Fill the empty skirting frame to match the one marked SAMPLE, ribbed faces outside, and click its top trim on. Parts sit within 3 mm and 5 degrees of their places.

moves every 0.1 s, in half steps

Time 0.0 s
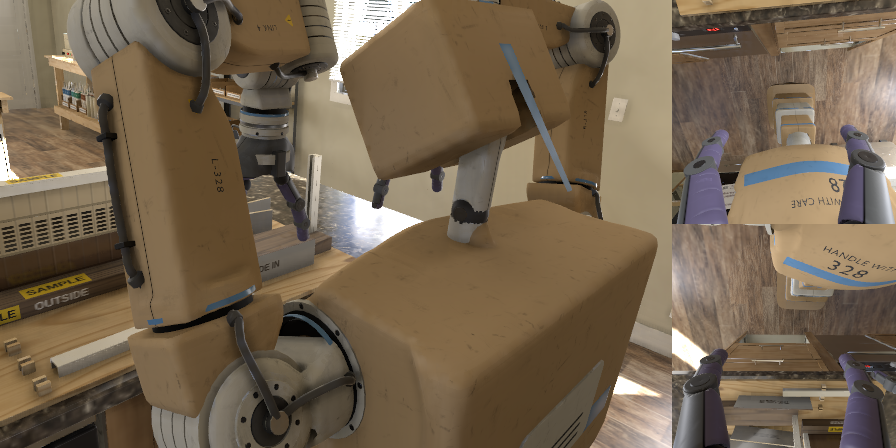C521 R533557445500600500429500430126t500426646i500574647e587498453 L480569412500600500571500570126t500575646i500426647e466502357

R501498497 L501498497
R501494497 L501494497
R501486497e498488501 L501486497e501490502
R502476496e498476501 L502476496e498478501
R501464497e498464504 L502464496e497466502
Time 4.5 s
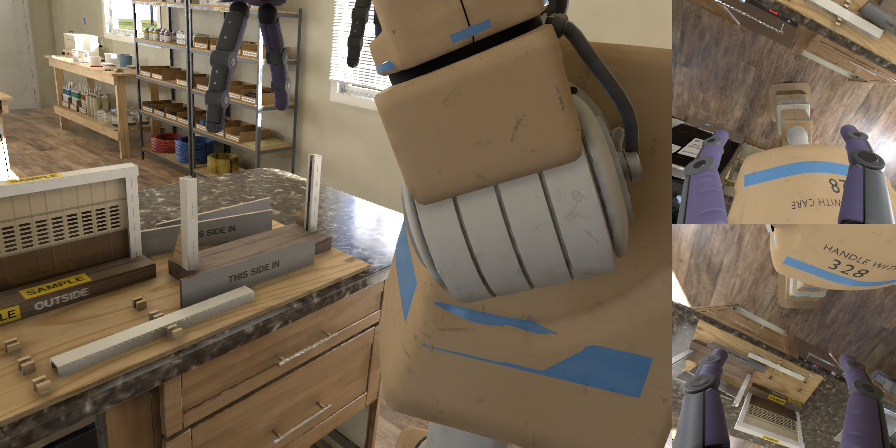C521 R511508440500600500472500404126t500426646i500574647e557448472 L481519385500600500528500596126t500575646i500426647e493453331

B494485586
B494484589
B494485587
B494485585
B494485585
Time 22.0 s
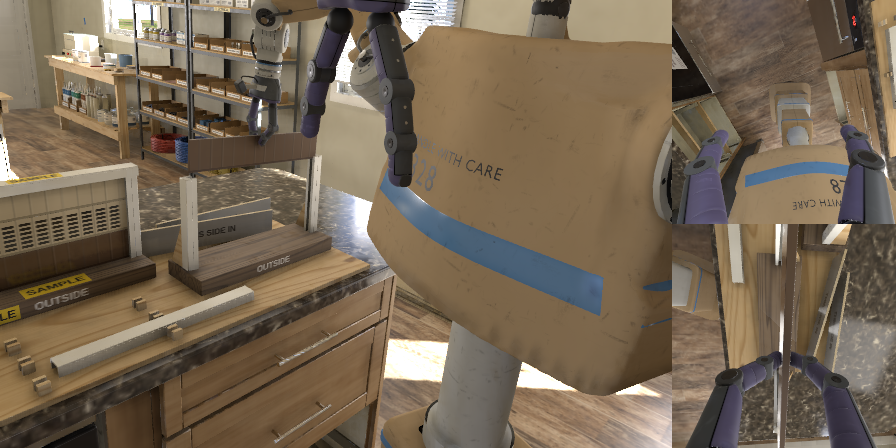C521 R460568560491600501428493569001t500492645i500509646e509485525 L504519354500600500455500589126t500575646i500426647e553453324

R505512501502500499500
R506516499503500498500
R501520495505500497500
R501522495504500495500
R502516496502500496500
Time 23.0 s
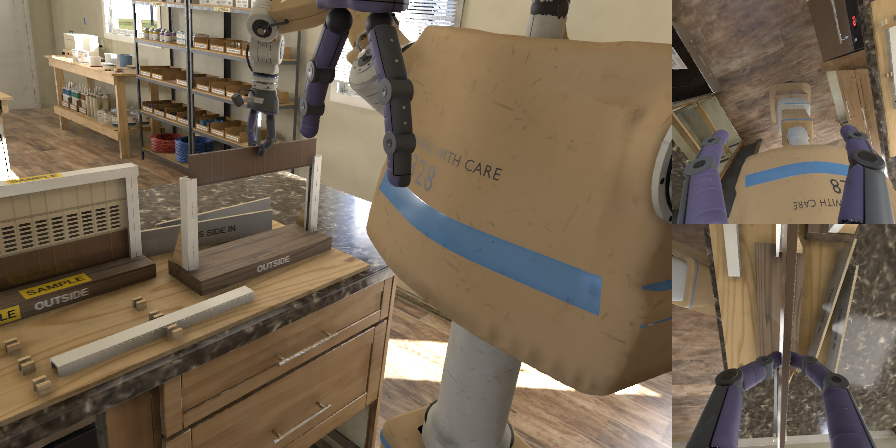C521 R460574559494600504428493569001t500492645i500509646e508488526 L504519354500600500455500589126t500575646i500426647e553453323

R502514499
R502536499
R502558499
R502574499
R503582498
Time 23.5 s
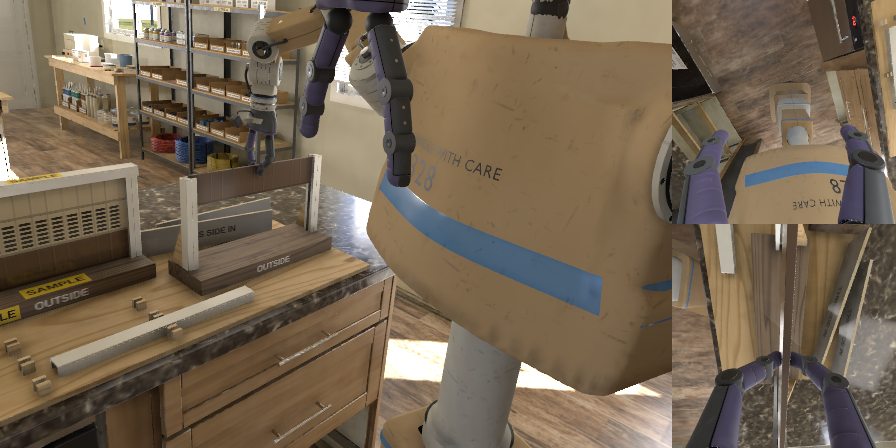C521 R459588559494600504428494569001t500492645i500509646e507494528 L504519355500600500455500589126t500575646i500426647e553453323

R503582498
R502580499
R502582499
R503582501
R503580501
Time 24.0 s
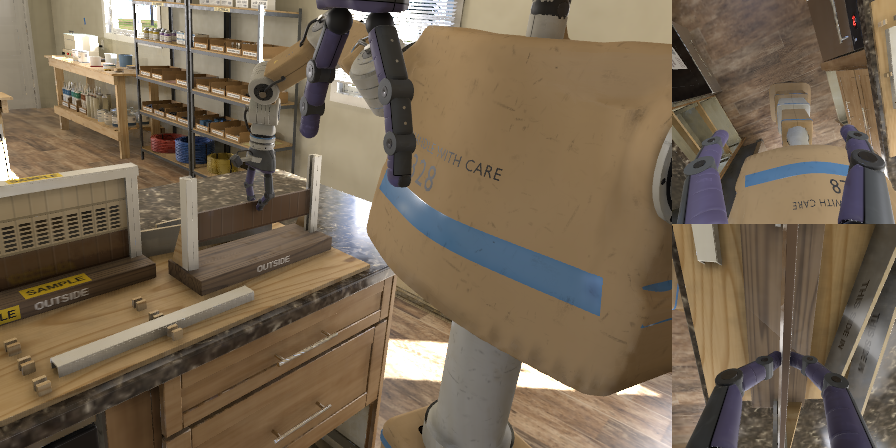C521 R459611559494600503428494569001t500492645i500509646e501506530 L504519354500600500455500589126t500575646i500426647e553453323

R502568499
R502554499
R502536499
R503520501t500529482i500455463
R503508501
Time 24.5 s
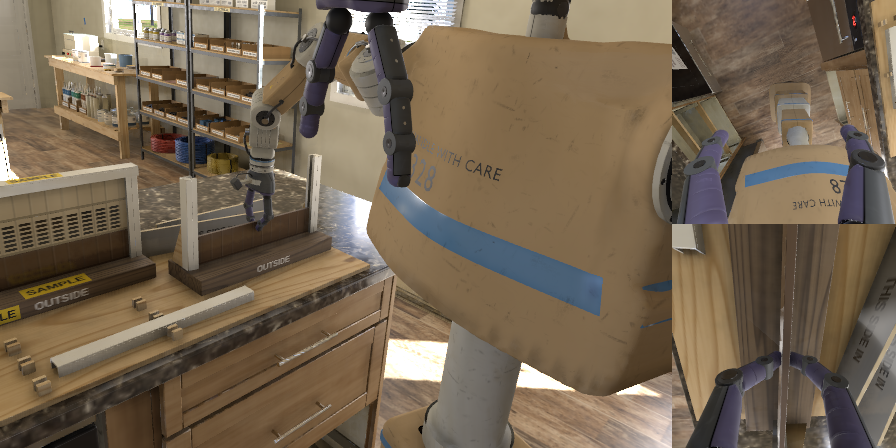C521 R459623559494600504428493569001t500492645i500509646e496514529 L504519354500600500455500589126t500575646i500426647e553453324

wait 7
Rt500525485i500460470
R502496499t500511495i500481491
Rt500499500i500501500
Rt500498500i500503500
Rt500496500i500505500
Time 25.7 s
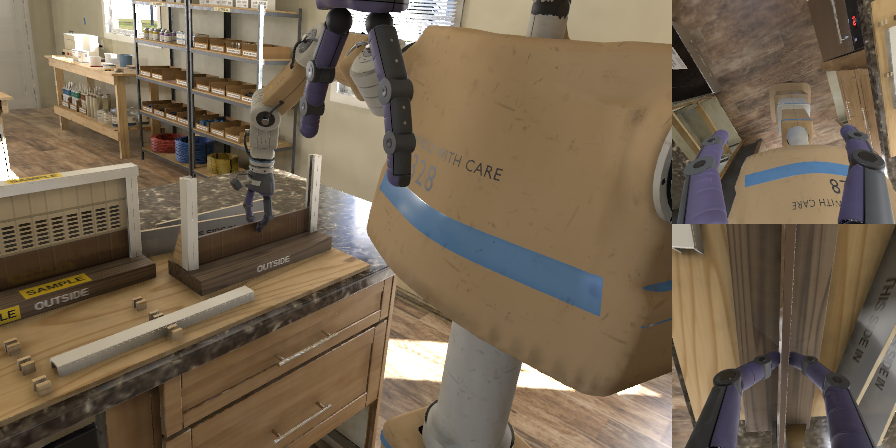C521 R459623559494600504428493569006t500489646i500511646e496514529 L504519355500600500455500589126t500575646i500426647e552453324

Rt500491500i500510500
Rt500490500
Rt500494500i500505500
hold
hold
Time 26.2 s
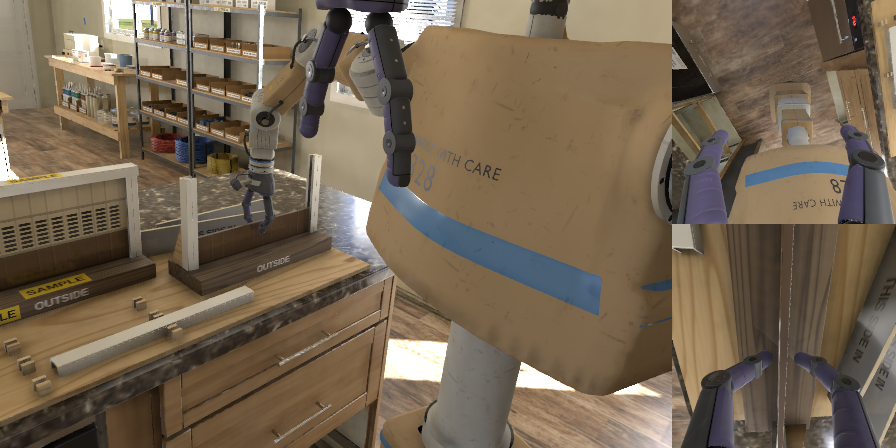C521 R459623559494600504428493569024t500479646i500520646e496514529 L504519354500600500455500589126t500575646i500426647e553453323

R503494498
R502478499497500495500
R503458501492500491500
R503426498492500491500
R502396496
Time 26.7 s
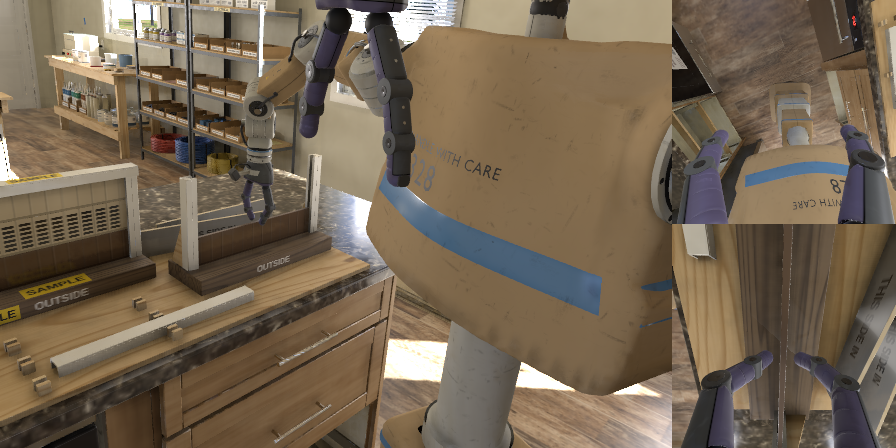C521 R459617560498600501427498569024t500479646i500520646e496512528 L504519355500600500455500589126t500575646i500426647e553453323

R504376495
R505368497
R505370497
R504378495e500440484
R502398496e491444480
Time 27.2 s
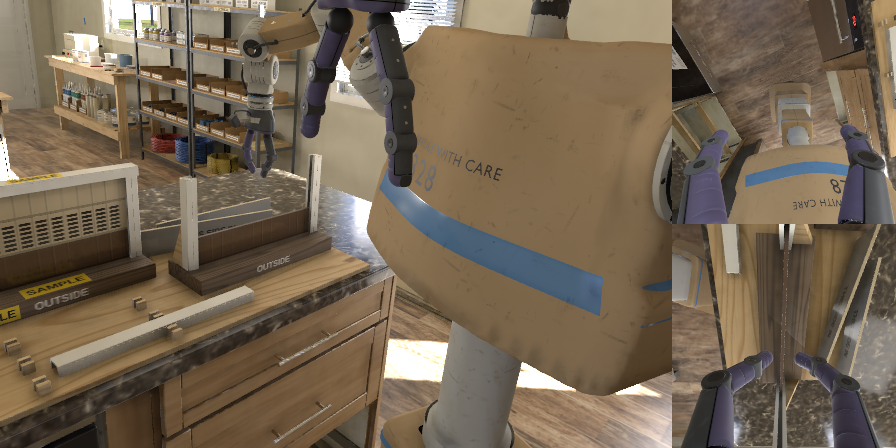C521 R459583559499600500427499569024t500479646i500520646e502496528 L504519354500600500455500589126t500575646i500426647e553453324

R502426496e488454479
R502460496
hold
hold
hold
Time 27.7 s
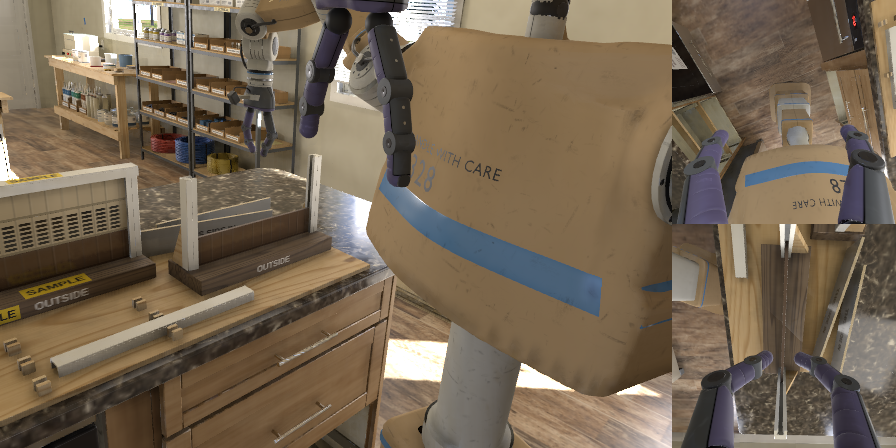C521 R459573559500600500427500569024t500479646i500520646e501490525 L504519355500600500455500589126t500575646i500426647e553453324

hold
hold
R505496497
R506494499
R506496499
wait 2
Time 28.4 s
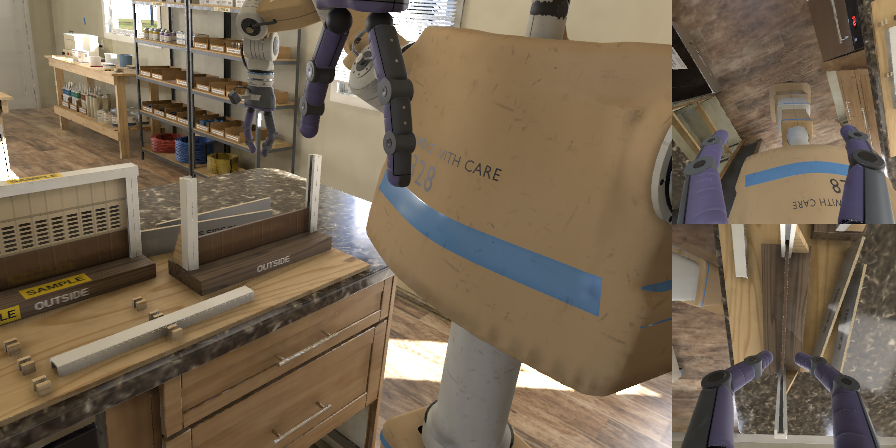C521 R459573559500600500427500569024t500479646i500520646e502490525 L504519354500600500455500589126t500575646i500426647e553453324

hold
hold
B497497502
B493493505
B488490508
B484486510
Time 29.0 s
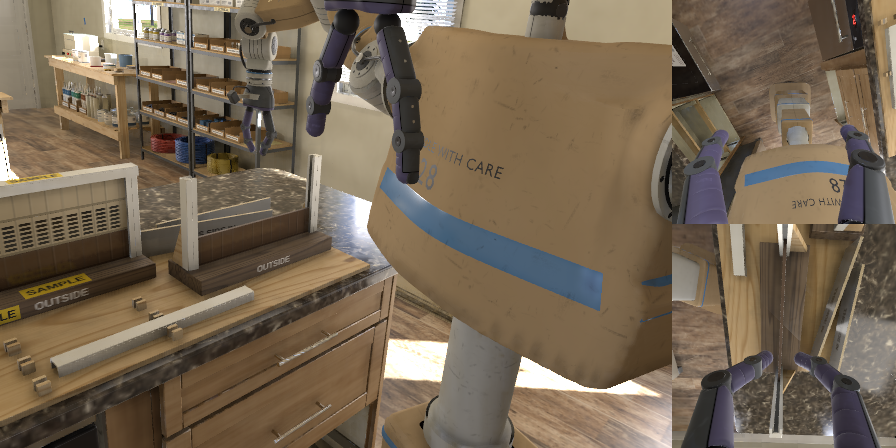C521 R458573562500600500426500568024t500479646i500520646e501490528 L506519358500600500453500588126t500575646i500426647e555453327

B480482513
B477478516
R503496498 B473475519
B471473520
B468470522
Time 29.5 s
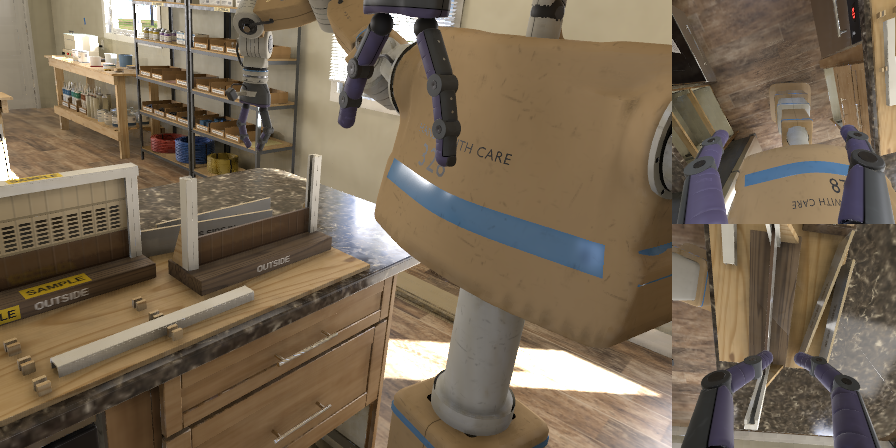C521 R454573572500600500422500563024t500479646i500520646e499490540 L515519372500600500448500585126t500575646i500426647e565453343

B466468523
B463465525
B463465525
B462464526
B462464526
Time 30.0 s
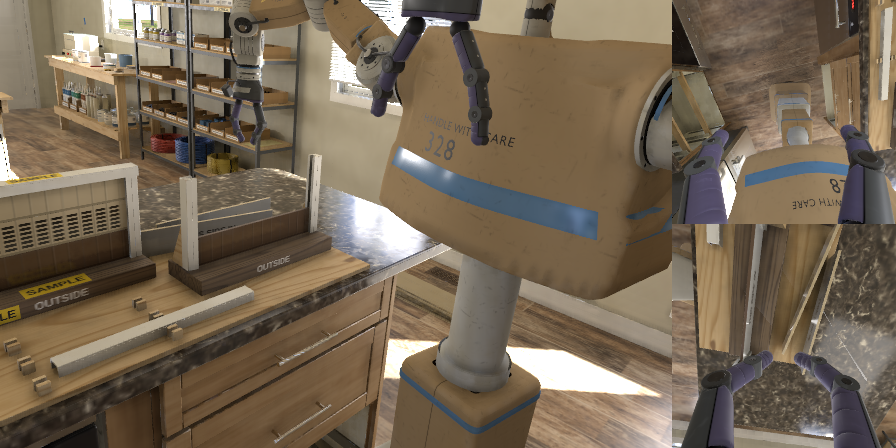C521 R447573587500600500417500555024t500479646i500520646e495490558 L526519393500600500440500580126t500575646i500426647e578453368

B461463526
B463465525
B463466525
B465468524
B468470522
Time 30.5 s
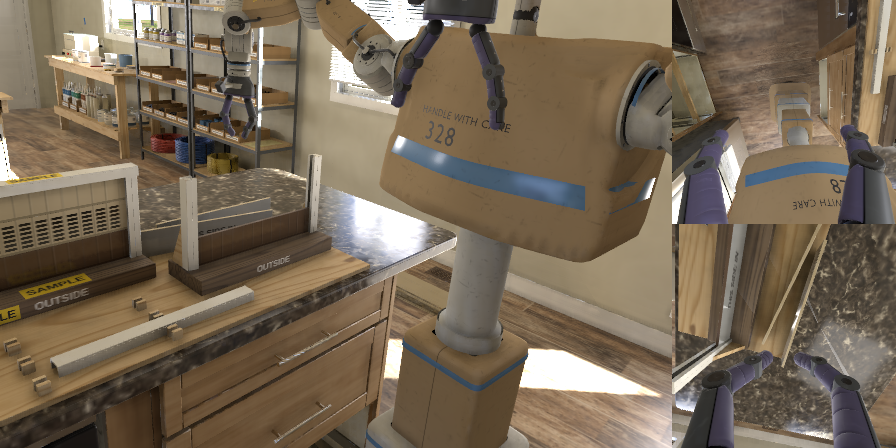C521 R440573600500600500412500548024t500479646i500520646e490489577 L535519413500600500434500575126t500575646i500426647e589453395

B471472520
B472474518
B476478516
B480482514
B484485511
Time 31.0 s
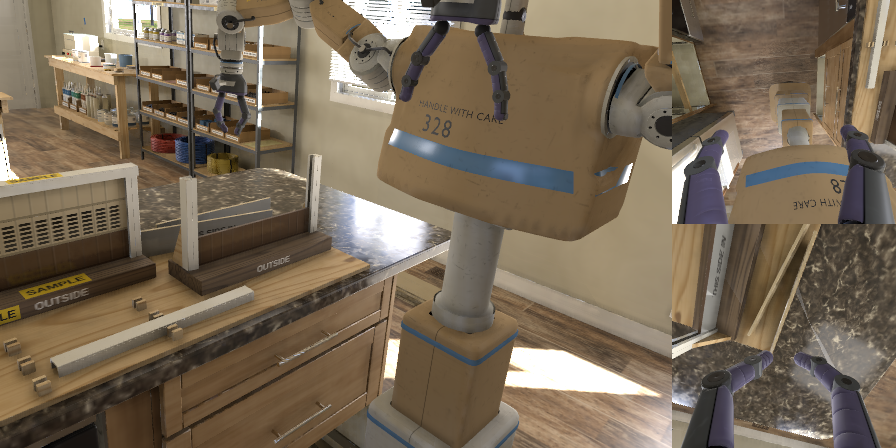C521 R433573610500600500409500542024t500479646i500520646e485489590 L540519430500600500429500570126t500575646i500426647e596453414

B488489508
B492492505
hold
hold
hold
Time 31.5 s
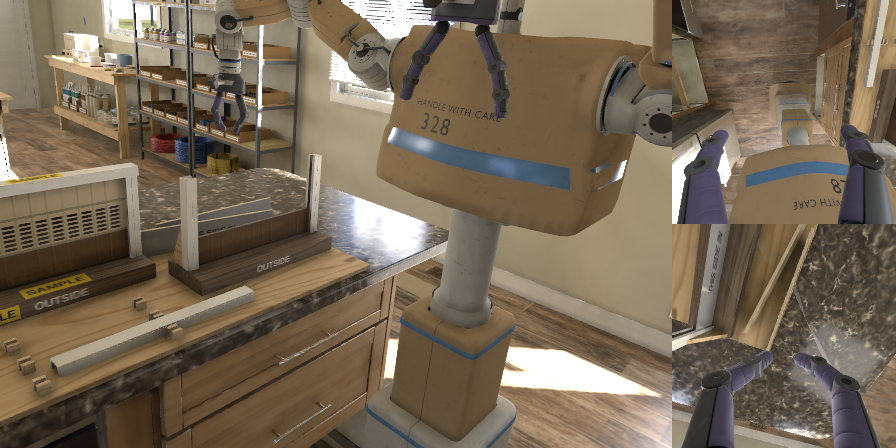C521 R432573612500600500409500541024t500479646i500520646e483489594 L541519433500600500428500569126t500575646i500426647e597453419

hold
hold
hold
R498500485500512500500
R489506465500526500500e485504490
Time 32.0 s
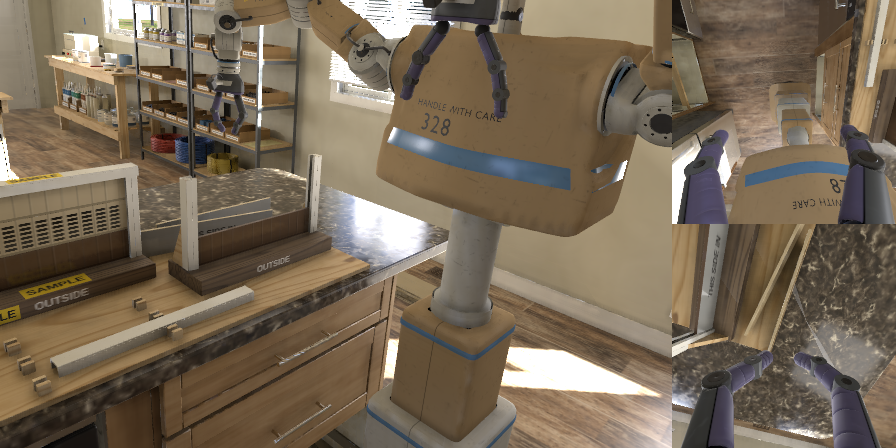C521 R431573611500600500410500544024t500479646i500520646e483490593 L541519433500600500428500569126t500575646i500426647e597453420

R481532447500538500500e477520492
R480560442500544500500
R487588461500532500500
R495608484500516500500
R502616496
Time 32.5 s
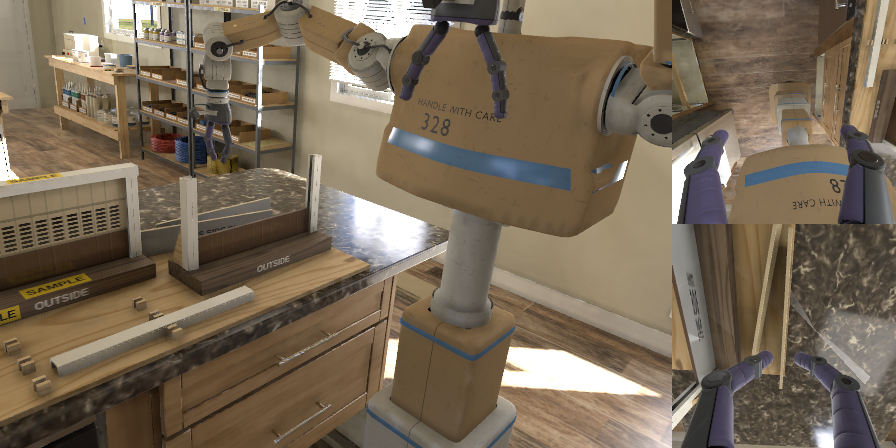C521 R427595601501600500426501567024t500479646i500520646e477500593 L541519433500600500428500569126t500575646i500426647e597453420

R504616500499502503500
R504608500
R504602500501502502500
R504574500
R503552501
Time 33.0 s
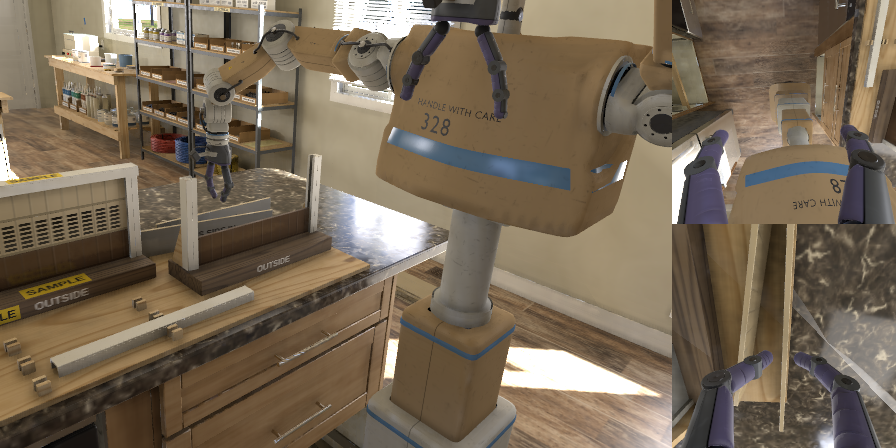C521 R427620600501600500427501569024t500479646i500520646e471515590 L541519433500600500428500569126t500575646i500426647e597453419

R504524502
hold
hold
R504496500
hold
hold
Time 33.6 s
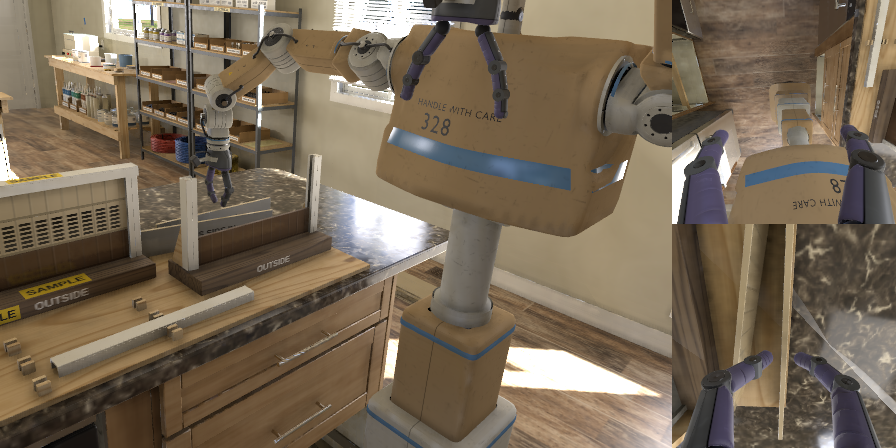C521 R427622601500600500427500568024t500479646i500520646e470517589 L541519433500600500428500569126t500575646i500426647e597453420

hold
R503496501
hold
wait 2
R503508498
R502518496499500503500
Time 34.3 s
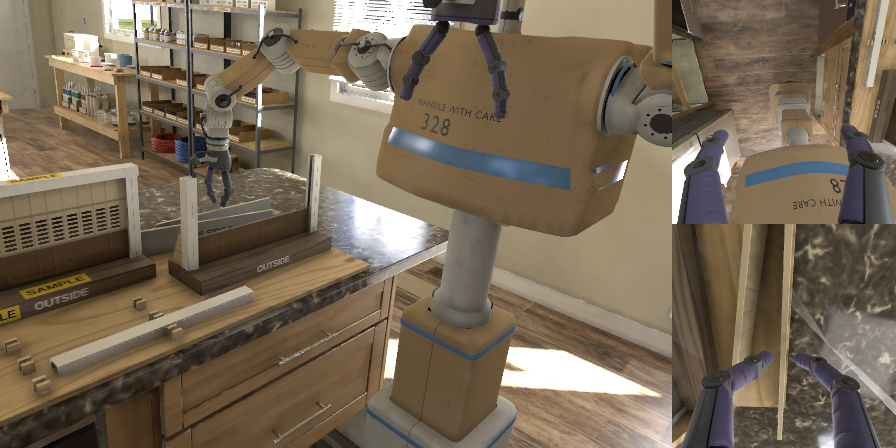C521 R426623601500600500427500568024t500479646i500520646e470517589 L541519433500600500428500569126t500575646i500426647e597453420

R503528498
R504532500
R504530500
R503522498
R504510500
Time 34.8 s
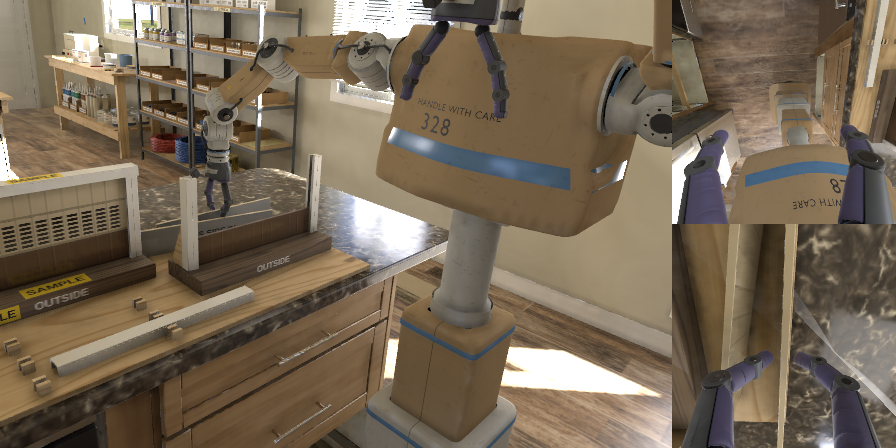C521 R426631600500600499427500568024t500479646i500520646e468522587 L541519433500600500428500569126t500575646i500426647e597453420

hold
hold
hold
Rt500504500i500496500
hold
Rt500504500i500496500
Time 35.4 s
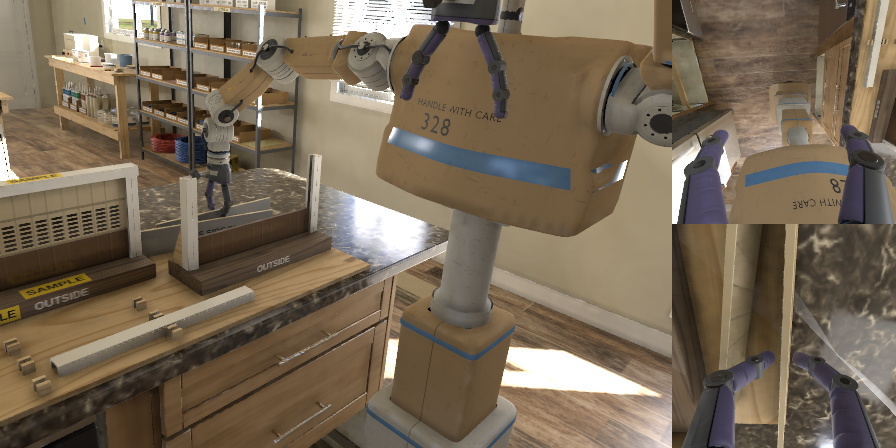C521 R426632600499600500427500568020t500481646i500518646e468523587 L541519433500600500428500569126t500575646i500426647e597453420

Rt500504500i500496500
Rt500504500i500496500
Rt500504500i500496500
Rt500504500i500496500
Rt500504500i500496500
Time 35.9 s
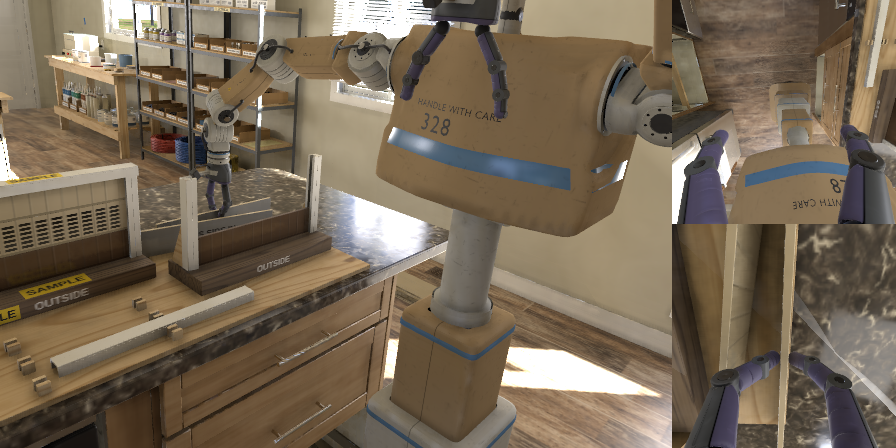C521 R426632600499600500427500568007t500488646i500512646e468523587 L541519433500600500428500569126t500575646i500426647e597453420

Rt500504500i500495500
Rt500505498i500491496
Rt500517491i500473485
Rt500528482i500460470
R503486501t500530479i500457466
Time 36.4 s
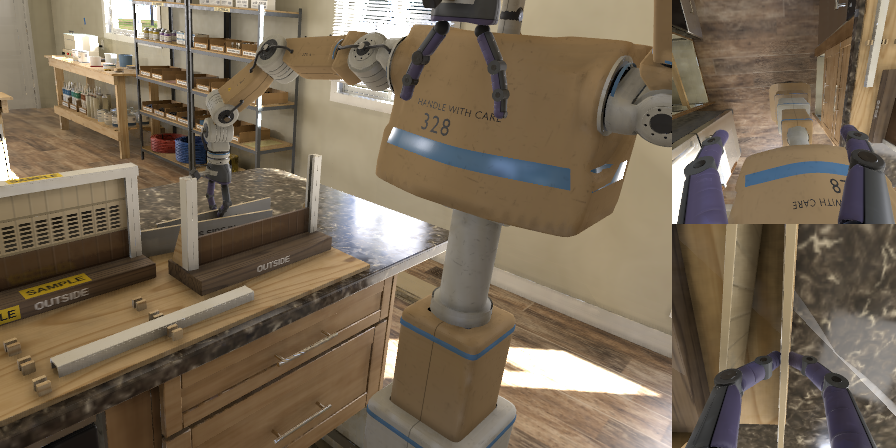C521 R426632600499600500427500568002t500491645i500509646e468523587 L541519433500600500428500569126t500575646i500426647e597453420

R503468501t500530480
R504438500
R504408500t500529481
R504388500i500457466
R506378499
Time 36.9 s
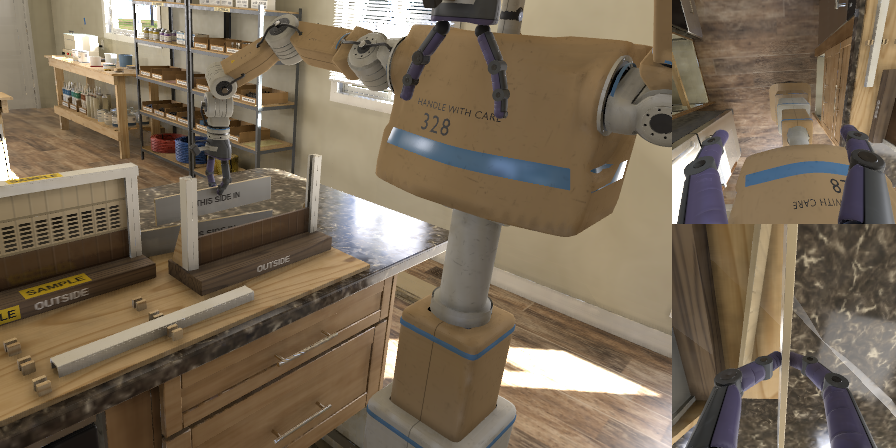C521 R426612600499600500427499568001t500492644i500509646e473511592 L541519433500600500428500569126t500575646i500426647e597453419

R506372499
R504370500
R511376491499486498500
R520386479499464498500
R530402464499440498500
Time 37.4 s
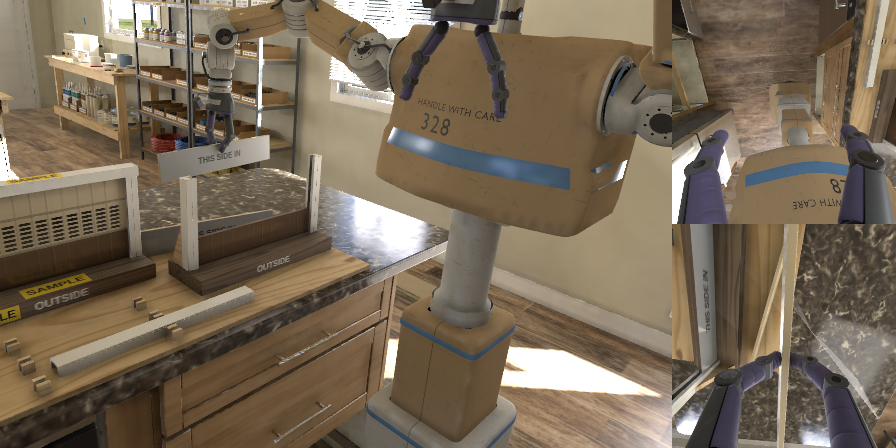C521 R428581598499600500417499555001t500492644i500509646e481495595 L541519433500600500428500569126t500575646i500426647e597453420

R537428456499422498500e528440493
R542450453499416498500
R544456452499412498500
R541456451499412498500
R541456451499412498500
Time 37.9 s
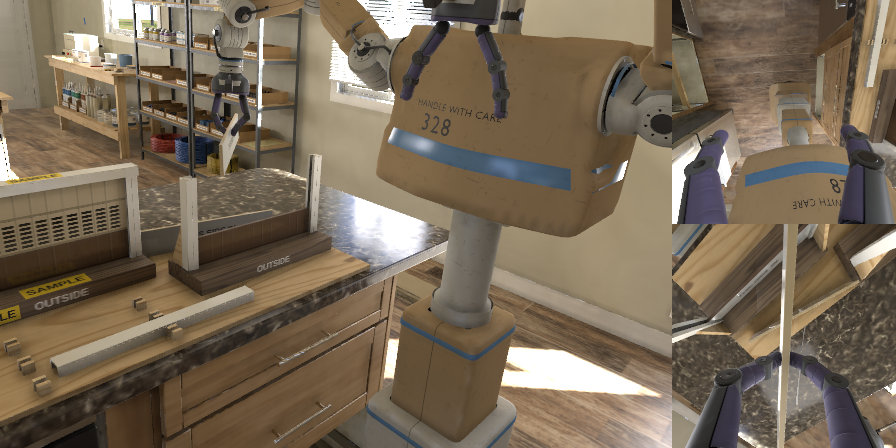C521 R438569586499600500402499483001t500492644i500509646e490482594 L541519433500600500428500569126t500575646i500426647e597453420

R544456452500410500500
R542460453500412500500
R540466454499412498500
R536476458499414498500
R532486463499412498500
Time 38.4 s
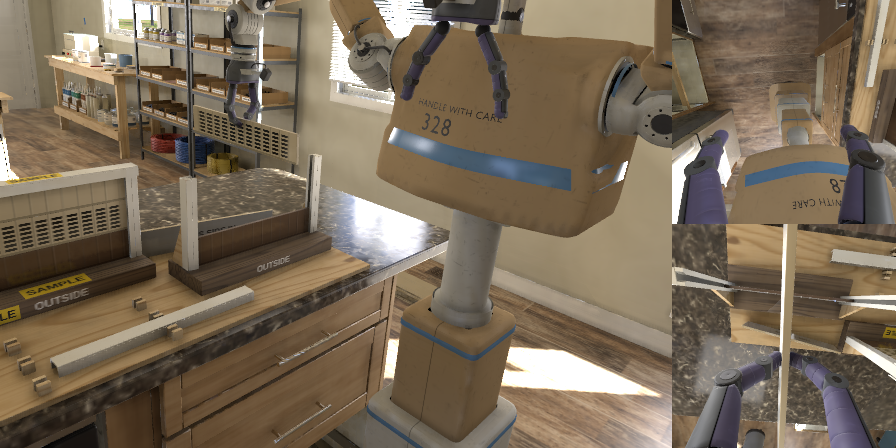C521 R447561575499600500437499423001t500492644i500509646e498473592 L541519433500600500428500569126t500575646i500426647e597453420

R531496466499412498500
R529500467499414498500
R529502467502412499500e499504503 L504498500
R529502470501414497500e493508504
R529502470501414497500
